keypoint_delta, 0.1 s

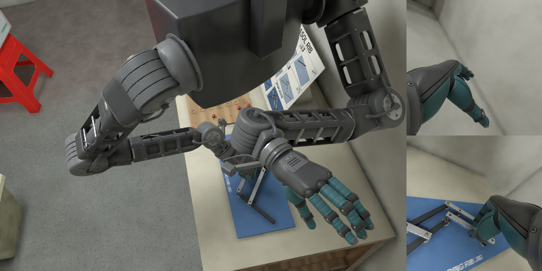R 36 995 520, 3 100 -1, 88 -4 -46, 1, tips 15 36 124, 16 60 125, 6 44 71, -10 40 63. L 148 543 176, 47 55 -69, -31 84 45, 96, tips 15 12 123, 21 -106 124, 4 -106 125, -13 -107 122. Base. Camera 1048, -9 82 57, 99 11 0

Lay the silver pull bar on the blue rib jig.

R500503501504500498496500503t500503499i500497499m500500500r500500500 L500500500
